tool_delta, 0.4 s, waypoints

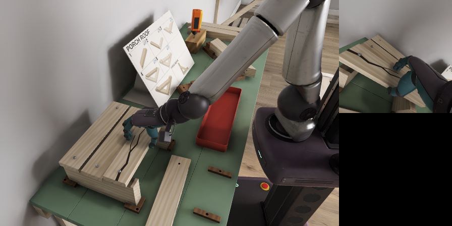R -88 580 514, -19 98 7, -91 -21 35, 59, tips 15 9 125, 23 82 125, 6 84 126, -10 43 56, -22 42 51. Base. Camera 721, 0 67 74, 100 0 0

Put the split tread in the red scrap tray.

R490503476500500499485t501528496i499487499m500486497r500500500l501499501 B500500500
